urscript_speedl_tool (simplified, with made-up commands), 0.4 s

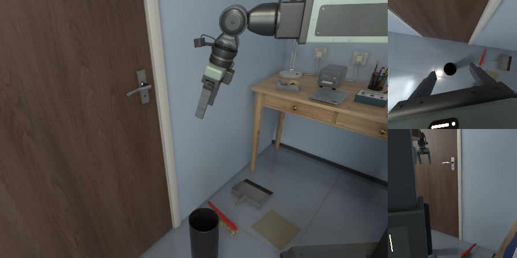R 23 304 663, -29 95 11, 35 0 93, 87. Camera 1350, -2 50 87, 100 4 0

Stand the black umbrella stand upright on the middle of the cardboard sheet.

speedl(in_tool([-0.027, 0.000, 0.084, 0.00, 0.00, 0.00]), a=5)
rq_move(53)
